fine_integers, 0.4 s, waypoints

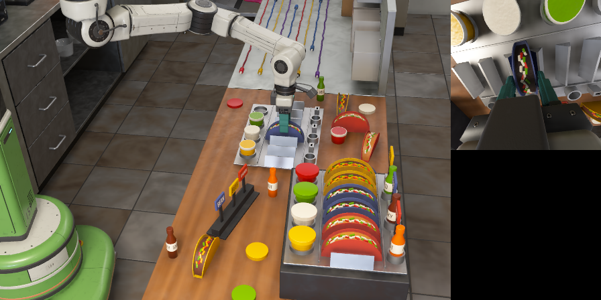R 906 -5 888, 0 -1 -100, 22 98 -1, 45. Base. Camera 725 -1620 1917, -1 82 -57, 100 -2 -4
90565,-547,88777,3481,31180,-120,4481,0,0,0

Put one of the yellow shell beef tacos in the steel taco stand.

90100,-1530,92218,2227,31279,-125,4481,0,0,0
